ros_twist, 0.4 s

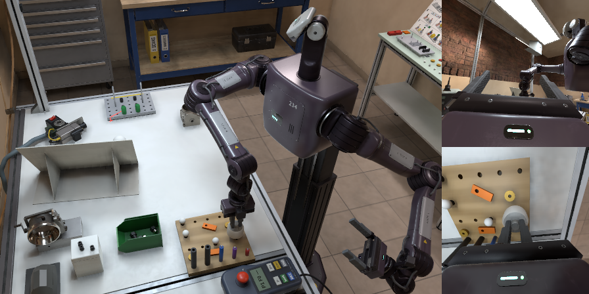R 384 88 98, 0 0 -100, -95 32 0, 17. L 251 446 318, 45 -69 57, -84 -55 0, 110. Base. Camera 1003 816 1282, -45 -61 -65, -82 57 3

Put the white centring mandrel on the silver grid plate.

right_twist: {linear: {x: 0.014, y: -0.247, z: 0.104}, angular: {x: 0.03, y: 0.00, z: -0.31}}
right_gripper: {position: 0.009}
left_twist: {linear: {x: 0.000, y: -0.002, z: 0.001}, angular: {x: 0.00, y: 0.00, z: 0.00}}
left_gripper: {position: 0.110}
cmd_vel: {linear: {x: 0.000, y: 0.000}, angular: {z: 0.000}}
